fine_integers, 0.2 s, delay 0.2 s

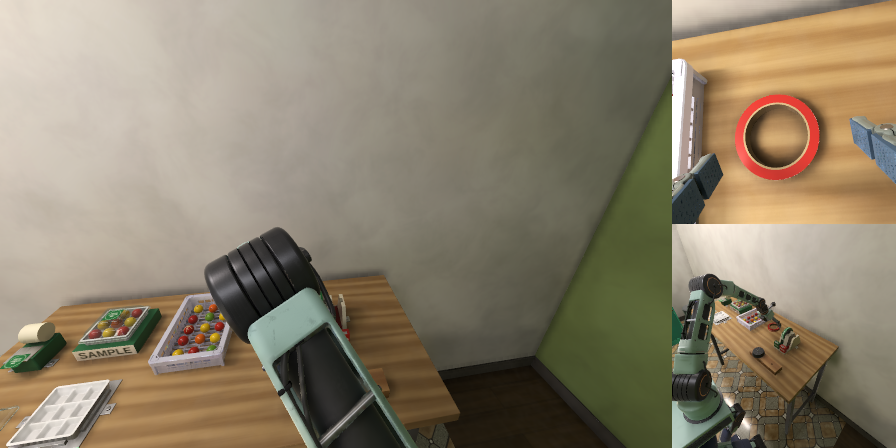R 645 329 918, 50 14 -86, 25 -97 -1, 126. Base. Camera 12 131 1508, 91 -4 -41, -5 -100 0
64518,32860,91760,-29307,-3642,-8115,12570,0,0,0

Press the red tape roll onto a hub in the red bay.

64609,33889,90057,-28568,-4851,-9158,12568,-11,27,0
